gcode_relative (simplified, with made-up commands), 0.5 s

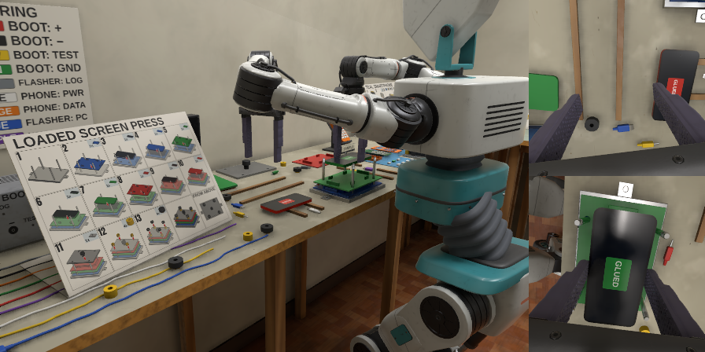R 312 100 109, 0 0 -100, 98 18 0, 73. L 416 343 124, 0 0 -100, -94 -34 1, 93. Base. Camera -508 954 390, 80 -53 -28, -56 -83 -1

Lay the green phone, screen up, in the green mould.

T1 G91 G1 X0.5 Y1.5 Z-39.9 A0.0 B0.0 C0.0 S64.8
T2 G91 G1 X110.4 Y31.5 Z-18.1 A0.3 B0.3 C41.9 S92.7
